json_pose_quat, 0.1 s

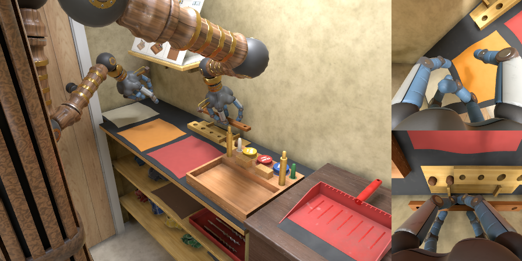R 739 102 899, 32 0 -95, 67 71 23, 44, tips 0 -9 178, 11 2 179, -1 54 181, -52 1 181. L 543 451 971, 64 9 -76, 15 -99 1, 77, tips 0 67 179, 32 0 179, 0 -30 179, 26 0 114. Base. Camera -171 -857 1531, 54 71 -46, 78 -63 -5
{"right": {"position": [0.739, 0.102, 0.899], "rotation": [0.150, 0.375, 0.913, 0.063], "gripper": 0.044, "thumb": [0.000, -0.009, 0.178], "index": [0.011, 0.002, 0.179], "middle": [-0.001, 0.054, 0.181], "ring": [-0.052, 0.001, 0.181]}, "left": {"position": [0.543, 0.451, 0.971], "rotation": [0.022, -0.937, -0.071, -0.342], "gripper": 0.077, "thumb": [0.000, 0.067, 0.179], "index": [0.032, 0.000, 0.179], "middle": [0.000, -0.030, 0.179], "ring": [0.026, 0.000, 0.114]}, "base": [0.000, 0.000, 0.000]}

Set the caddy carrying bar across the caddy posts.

{"right": {"position": [0.732, 0.077, 0.922], "rotation": [0.147, 0.375, 0.913, 0.061], "gripper": 0.029, "thumb": [0.000, -0.005, 0.176], "index": [0.004, 0.000, 0.175], "middle": [0.002, 0.051, 0.181], "ring": [-0.049, -0.002, 0.181]}}
